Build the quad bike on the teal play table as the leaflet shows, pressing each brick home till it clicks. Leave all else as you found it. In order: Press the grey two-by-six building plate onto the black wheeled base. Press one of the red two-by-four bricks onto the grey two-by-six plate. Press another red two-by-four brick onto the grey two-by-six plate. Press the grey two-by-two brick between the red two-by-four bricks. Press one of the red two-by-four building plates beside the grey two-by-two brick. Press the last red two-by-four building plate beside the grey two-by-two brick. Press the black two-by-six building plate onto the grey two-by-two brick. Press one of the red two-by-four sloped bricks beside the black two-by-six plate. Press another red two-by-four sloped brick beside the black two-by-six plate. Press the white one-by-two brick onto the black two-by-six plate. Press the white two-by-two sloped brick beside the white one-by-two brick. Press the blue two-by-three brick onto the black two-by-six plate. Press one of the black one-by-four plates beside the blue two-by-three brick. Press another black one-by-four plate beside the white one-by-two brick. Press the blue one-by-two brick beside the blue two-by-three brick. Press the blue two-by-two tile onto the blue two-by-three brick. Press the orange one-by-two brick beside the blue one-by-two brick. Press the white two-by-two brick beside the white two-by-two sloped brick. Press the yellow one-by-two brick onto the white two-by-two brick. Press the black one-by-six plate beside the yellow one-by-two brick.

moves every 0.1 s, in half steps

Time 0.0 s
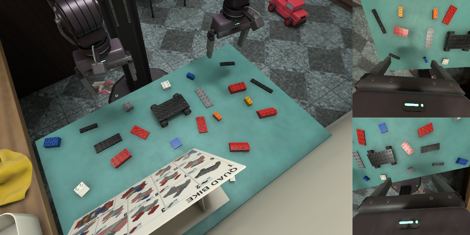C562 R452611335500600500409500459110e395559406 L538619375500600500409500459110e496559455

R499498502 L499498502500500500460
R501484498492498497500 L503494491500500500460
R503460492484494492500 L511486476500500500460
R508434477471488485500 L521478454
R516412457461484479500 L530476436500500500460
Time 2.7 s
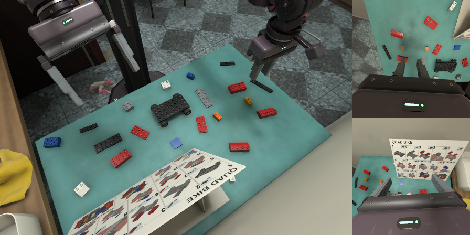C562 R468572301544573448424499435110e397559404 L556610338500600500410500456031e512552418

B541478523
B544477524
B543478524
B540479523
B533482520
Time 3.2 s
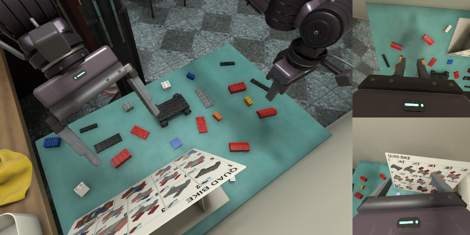C562 R479573276549573452430500428110e399559375 L564610322500600500414500448031e513552399

R498496508 B525487514
B515493508
hold
hold
hold
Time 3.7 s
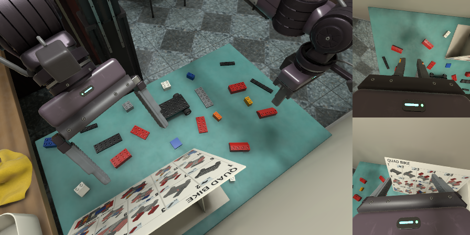C562 R482572272550573453432500427110e401559366 L566610319500600500415500447031e513552393

hold
hold
hold
hold
hold
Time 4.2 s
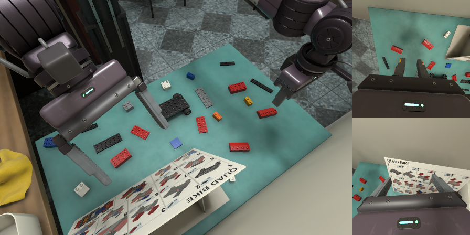C562 R482573272549573453432500427110e401559366 L567610319500600500415500447031e514552393

hold
hold
hold
Re486502476
Re471502462
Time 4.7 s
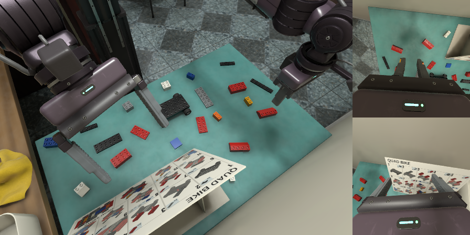C562 R482573272549573453432499427110e399559364 L567610319500600500415500447031e514552393

Re468500458
Re468498458
R500500504e472496460
R502508522503490504500e499498488
R505520546509480509500e533504522
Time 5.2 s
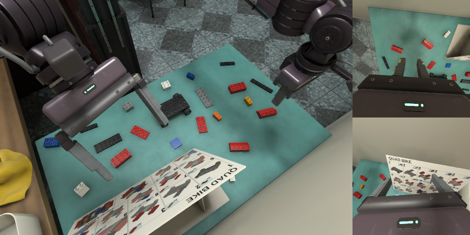C562 R482574275550575457435499424110e391558356 L566610319500600500415500447031e514552393

R507538572512470516500
R511552590514460521500
R509564601514454525500
R508570607514450528500
R507572606511448531500
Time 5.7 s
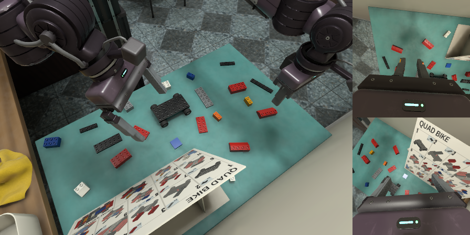C562 R485590300543589486471499404110e405558368 L567610319500600500415500447031e514552393

R505570605508448532500
R503570604505450532500
R504568602504450531500
R503568599499450531500
R503564595497452530500
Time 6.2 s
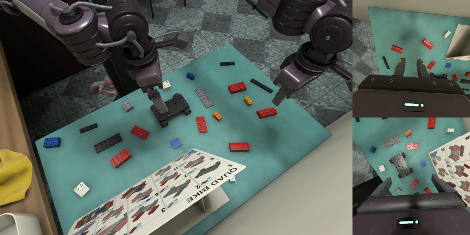C562 R487610328516599502519499402110e404559365 L567610319500600500415500447031e514552393

R501558582495458527500
R501548569493464521500
R499538549495474513500
R499528531498484508500
R499514515500492504500
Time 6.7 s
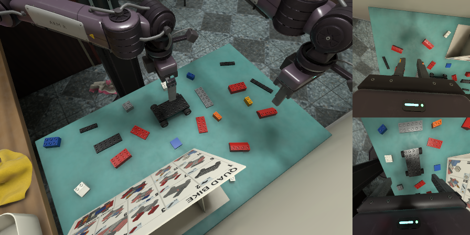C562 R487621342500600500544500410110e404559355 L567610319500600500415500447031e514552393

hold
hold
hold
B501503500
R497500501 B502511500
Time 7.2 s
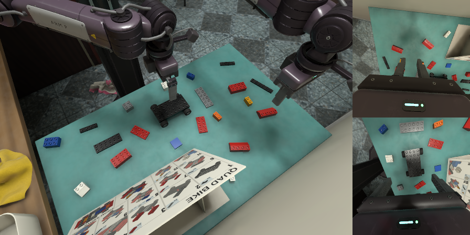C562 R488621342500600500544500410110e405559355 L567610319500600500415500447031e514552393

B505524500
B507536500
B509545500
B510550500
B510550500
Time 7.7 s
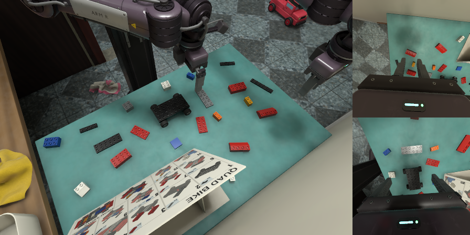C562 R510621351500600500544500410110e424559362 L589610328500600500415500447031e533552400

B509545500
B507536500
B505525500
B503512500
hold
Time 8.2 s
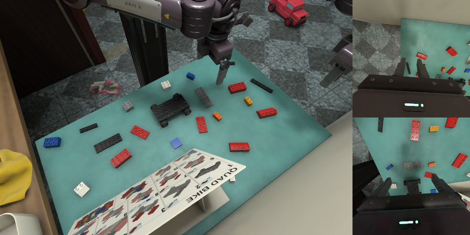C562 R523621356499600500544500410110e440559369 L603610333500600500415500447031e549552407

hold
hold
hold
hold
hold
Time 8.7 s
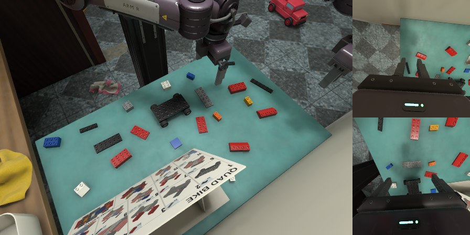C562 R523621356500600500544500410110e440559369 L602610333500600500415500447031e549552406

hold
hold
R496498500
hold
R499504502 L499502502
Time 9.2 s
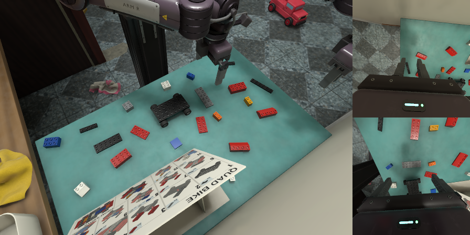C562 R523621356500600500544500410110e440559369 L602610333500600500415500447031e549552407

R499516502e504516497 L499514502e503514495
R498530499e504534502 L497528501e502532496
R498540499e503542499 L497542501e502540496
R499550502e501540489 L499550502e503538495
R497550501e501540489 L497548501e503538495
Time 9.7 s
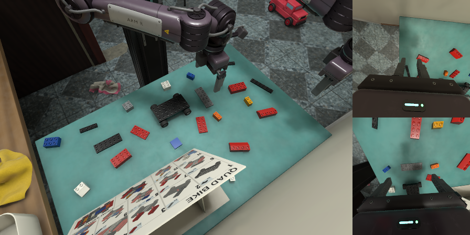C562 R523631356500600500544500410110e440567367 L602620333500600500415500447031e549560406

R497542501e502540496 L497540501e502538496
R496538503e503540499 L497536501e502538496
R496538503e504540502 L497536501e502538496
R497540501e503540499 L497538501e502538496
R500538500e504540500 L499536502e502538496
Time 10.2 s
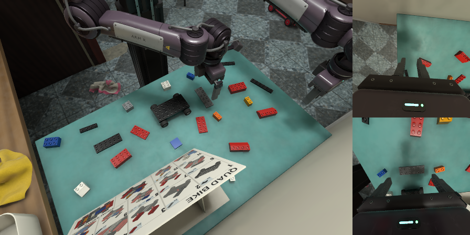C562 R523643356500600500544500410110e440578367 L602632333500600500415500447031e549571406

R498538499e504540500 L499538502e502538496
R497538501e502540501 L497538501e502538496
R497536501e503540504 L497534501e502538496
R499526502e505540512 L497524501e504538497
R499510502e506524510 L497510501e504522497
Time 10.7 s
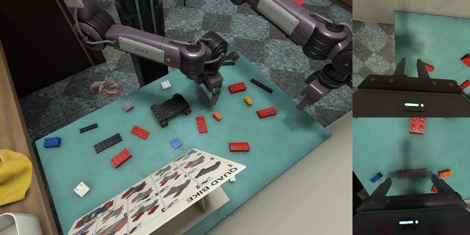C562 R523652356500600500544500410110e440589368 L602641333500600500415500447031e549582406

hold
hold
R497502501
hold
hold
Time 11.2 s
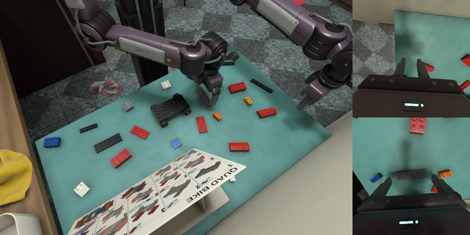C562 R523652356500600500544500410110e440590369 L602641333500600500415500447031e549583407

R498512499
R501528498
R499534497
R496532498
R497520501
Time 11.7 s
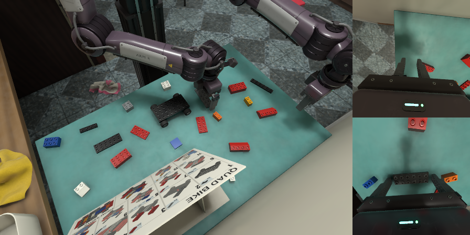C562 R523660355499600500544500410110e440589362 L602641333500600500415500447031e549583407

hold
hold
R497500501500500500474
R497500501
hold
hold
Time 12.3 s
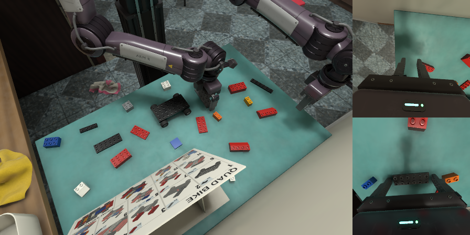C562 R523660355499600500544500410110e440589362 L602641333500600500415500447031e549583407

hold
hold
hold
hold
R496476500
R487454495501498498500
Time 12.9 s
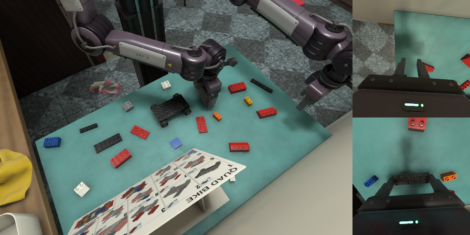C562 R523656355500600500544500410095e440589363 L602641333500600500415500447031e549583407

R459446483500496500500
R428450468499496502500
R405466458499494502500
R394482452499494502500
R402494454499494502500
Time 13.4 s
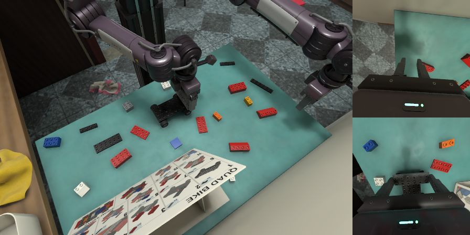C562 R504647346500600500548500412095e431589382 L602641333500600500415500447031e549583407

R416502462
R444510474499496502500
R467516485
R483512493
hold
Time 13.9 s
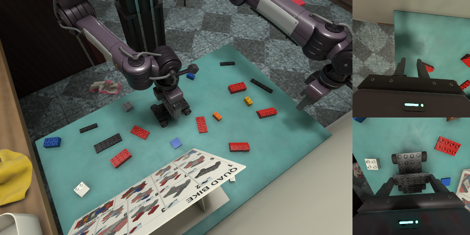C562 R490650340499600500550500414095e424588383 L602641333500600500415500447031e549583406

R499500502
hold
R501500503
R501504503
R501508503
R501508503
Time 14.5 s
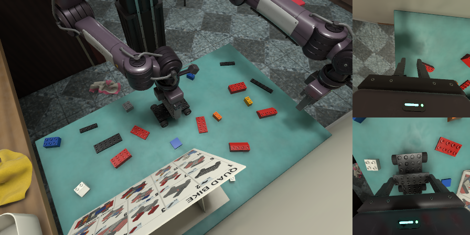C562 R490650340499600500551500414095e422588381 L602641333500600500415500447031e549583406

R499508502
R499516502499502497500
R499526502
R496526500
R496518500502500501500
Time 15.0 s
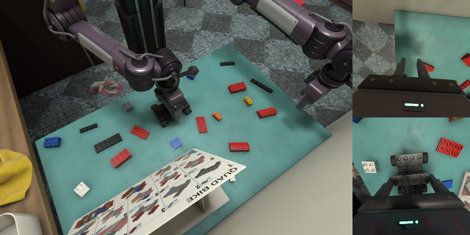C562 R491653340500600499550499414095e418588375 L602641333500600500415500447031e550583406

R497504501
R497494501
R496492500
hold
hold
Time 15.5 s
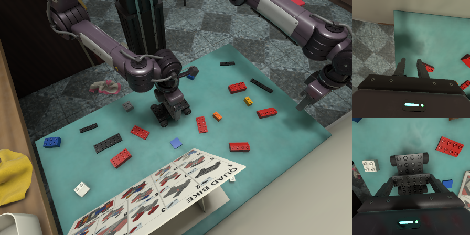C562 R490652340500600500550500414095e420588378 L602641333500600500415500447031e549583406

hold
hold
R499498502500500500510
R499498502500500500508
hold
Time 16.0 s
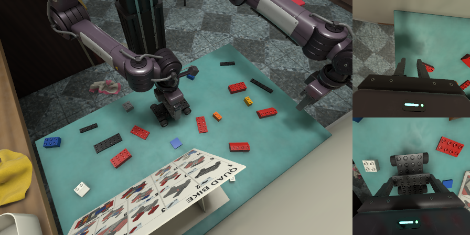C562 R490652340500600500550500414096e420588378 L602641333500600500415500447031e549583406

hold
hold
hold
R500496500500502500500 L495500504500500500540
R497476496498510499500 L481500515500504500540
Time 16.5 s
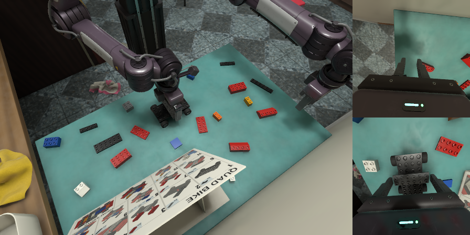C562 R491651340500600500549500413103e421588379 L601641333500600500415500447031e549583407

R490456490498520499500e536496572 L460500528500508500540
R466458466500540500500e539492575 L436506547500512500540
R440474443500558500477e539492550 L420516559500514500531
R426492426500566500500e532498522 L409522564500516500500
R424508418500568500500 L403524566500518500500
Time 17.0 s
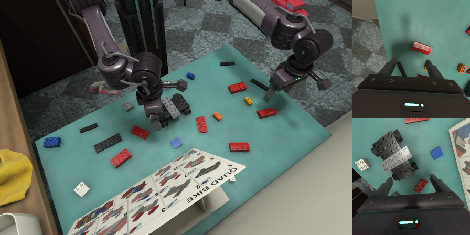C562 R477644326500600500504500400097e430587394 L582645347500600500409500458080e538589423

R424516414499568502500 L402526568500518500500
R426516415499568502500 L407524568500518500500
R426516417498568499500 L418522560500516500500
R427518420497568501500 L430520551502514501500
R433516423499562502500 L452516535502510501500
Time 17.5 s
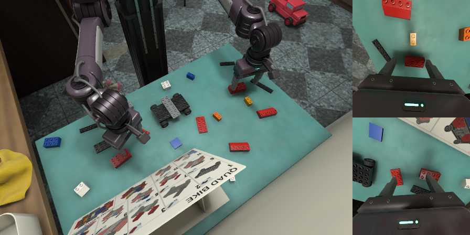C562 R457650304500600501444501417080e435589387 L559651363500600500404500473080e527589446

R441514432497554501500 L470514522500506500500
R459512450497540501500 L485508510
R473510470497524501500 L494502506
R489504487498510499500
hold
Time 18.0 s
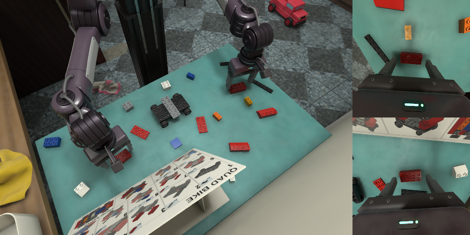C562 R449652294500600500424501435080e435590380 L556652365500600500403500474080e526588450

hold
R499500502499500502500
hold
L500506500
L500518500
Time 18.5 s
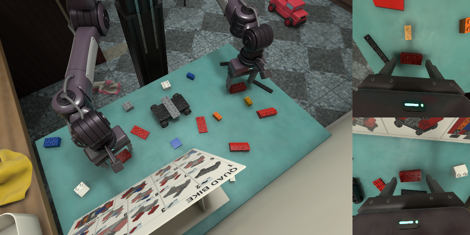C562 R449653294500600500424500435080e434590380 L556654365500600500403500474080e526588449

R502498501 L500526500
L499526502
L499520502
R499498502
hold
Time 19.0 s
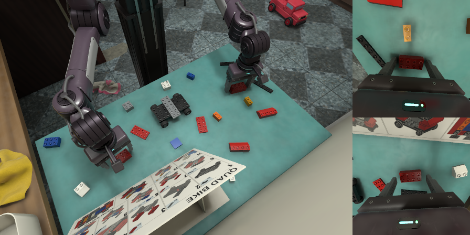C562 R449653294500600500424500435080e434590380 L556659365500600500403500474080e525588449

L501498503499500502472
hold
hold
hold
hold
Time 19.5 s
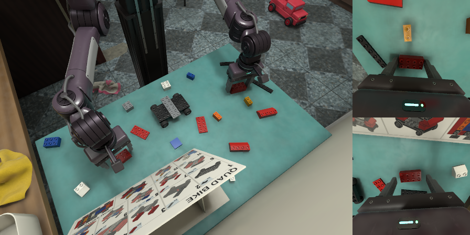C562 R449653294500600500424500435080e434590380 L556659365499600500403499474065e525588448

hold
hold
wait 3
L486486497500510500500
L469474490500522500500
L443472483500540500500
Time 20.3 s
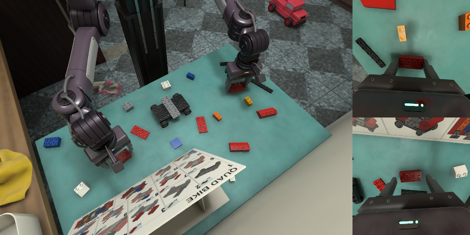C562 R449653294500600500424500435080e434590380 L553656364500600500402500482062e526588449

L422474476500554500500
L409476471500560500500
L405480469500564500500
L403480468500564500500
L403482468499564502500
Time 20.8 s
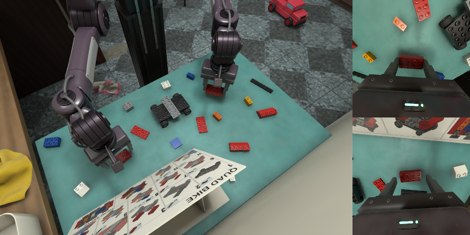C562 R449653294500600500424500435080e434590380 L532650357501600500405500532062e532589446

L402482470501564503500
L404482471501562503500
L414486474500558500500
L426494476500550500500
L449504484499534502500
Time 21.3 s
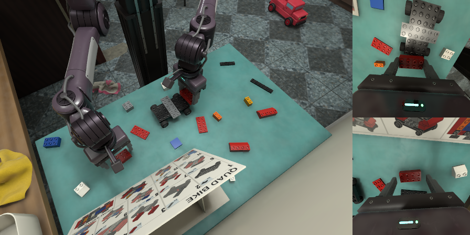C562 R449653294500600500424500435080e434590380 L505646348501600501442500581062e531590433

L470512493499520502500
L488510498499510502500
L497502501
hold
hold
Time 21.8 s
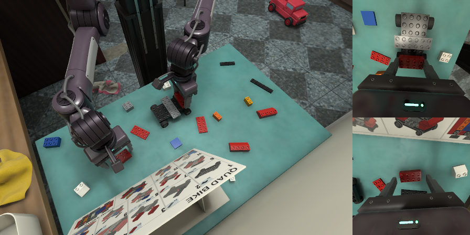C562 R449653294500600500424500435080e434590380 L501648346499600500450499587062e530590431

hold
hold
hold
L504498502
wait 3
R501512503 L500502504
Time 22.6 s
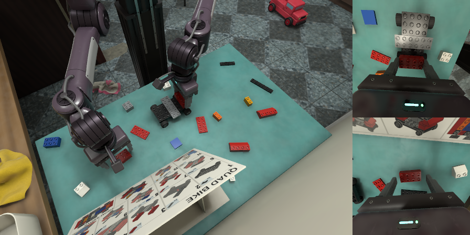C562 R449653294500600500424500435080e434590380 L501648346499600500450499587062e530590431

R503524504 L501504507
R501526503 L502504505
R501522503 L501502503
R501512503 L501504503
L501508503
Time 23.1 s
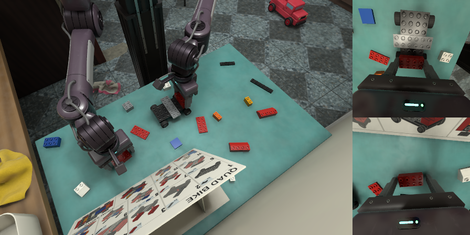C562 R449659294500600500424500435080e430590379 L501650347499600500450499587063e531590432

L501518503
L503530504
L504532505
L506530506
L508518507
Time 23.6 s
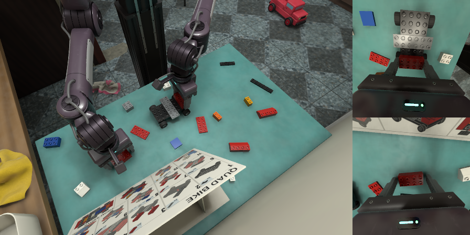C562 R449659295500600500424500435080e430590378 L501650346499600499450500587063e530590431

R503500499499500502472 L508508507
L506506506
R499498502500500500500
hold
hold
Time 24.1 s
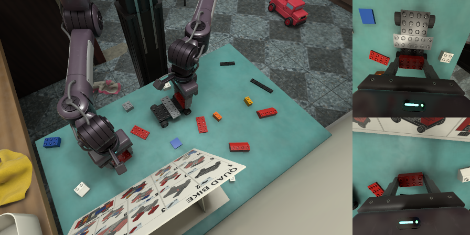C562 R449659294500600500424500435063e430590378 L501650347499600500450500587063e531590432

hold
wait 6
R504496502
hold
hold
hold
